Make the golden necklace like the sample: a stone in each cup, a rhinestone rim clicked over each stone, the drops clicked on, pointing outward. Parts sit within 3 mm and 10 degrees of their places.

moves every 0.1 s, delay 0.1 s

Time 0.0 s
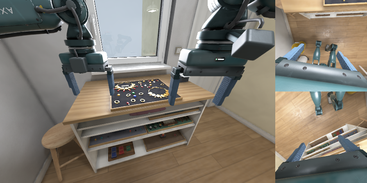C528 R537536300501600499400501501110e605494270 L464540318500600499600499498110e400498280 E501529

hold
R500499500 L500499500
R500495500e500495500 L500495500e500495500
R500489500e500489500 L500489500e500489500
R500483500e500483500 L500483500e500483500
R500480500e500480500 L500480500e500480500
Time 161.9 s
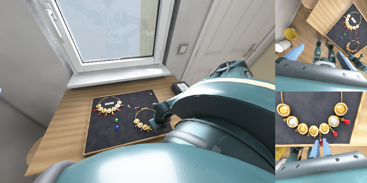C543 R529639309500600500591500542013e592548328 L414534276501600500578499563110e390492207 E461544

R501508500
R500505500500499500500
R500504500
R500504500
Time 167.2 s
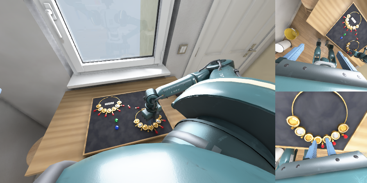C543 R521636323510599486580500560029e584550334 L414534276501600500578499563110e390492207 E461544

R466503556506476506500
R468506552506477506500
R475507541505482506500
R482507529503487505500
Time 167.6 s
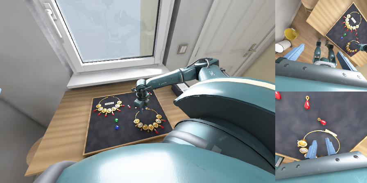C543 R507636346505600497555500583029e574552340 L414534276501600500578499563110e390492207 E461544

R490505516502493502500
R496502506501497501500
hold
R500500500
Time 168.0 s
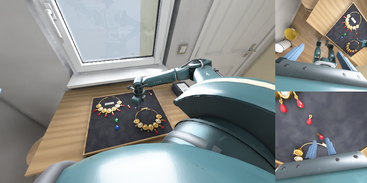C543 R502638354500600500545500590029e570553341 L414534276501600500578499563110e390492207 E461544

hold
hold
hold
R496507501500499500500
R493513503
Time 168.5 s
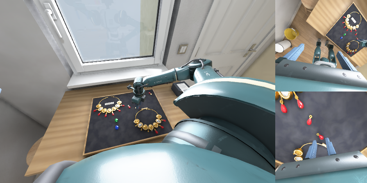C543 R502638354500600500545500590029e570553341 L414534276501600500578499563110e390492207 E461544

R493514503500499500500
R496511502
R498507500
R500504500
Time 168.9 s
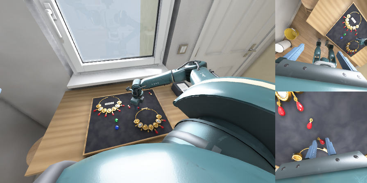C543 R499643355500600500543500590029e566556342 L414534276501600500578499563110e390492207 E461544

hold
R500501500
hold
hold
R500500500500500500471
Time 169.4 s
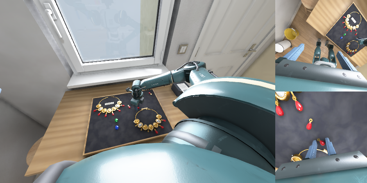C543 R499644355500600500543500590029e566556342 L414534276501600500578499563110e390492207 E461544

hold
hold
hold
hold
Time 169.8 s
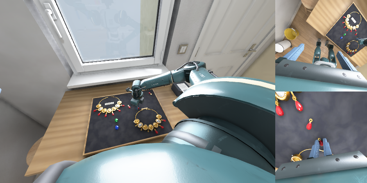C543 R499644355500600500543500590014e566556342 L414534276501600500578499563110e390492207 E461544

hold
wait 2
R499498501
R499497502
R498498504
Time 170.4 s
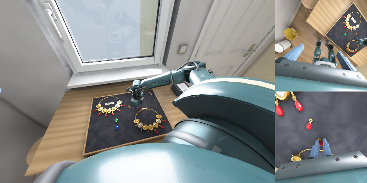C543 R499644355500600500543500590013e566556342 L414534276501600500578499563110e390492207 E461544

R497499506
R497501505
R498503503
hold
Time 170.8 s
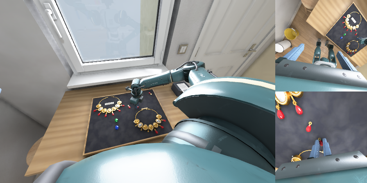C543 R498644357500600500543500590013e565556342 L414534276501600500578499563110e390492207 E461544

hold
hold
R501500500500500500510
R501500500500500500507
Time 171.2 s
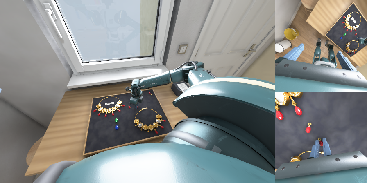C543 R498644358500600500543500590013e564557342 L414534276501600500578499563110e390492207 E461544

R500500500
hold
R500496500
R500490500
